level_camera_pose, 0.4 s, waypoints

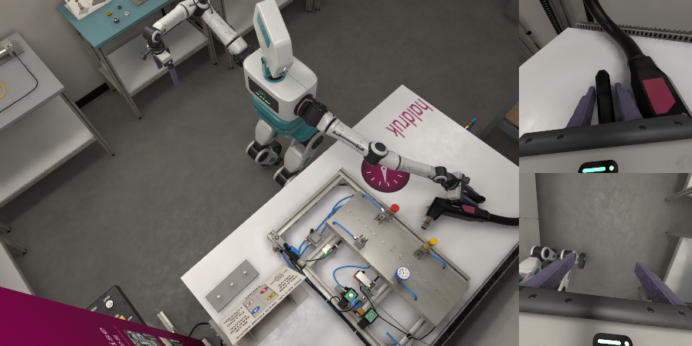R -536 1477 1276, 0 100 0, -67 0 74, 128. L 897 1720 674, 78 58 -23, -29 0 -96, 42. Base. Camera 1740, -5 90 44, 100 6 0
R366869569500600500433500574128 L724930418578558477471500404042 B500500500

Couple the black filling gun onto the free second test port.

L724930419578559477471500404000
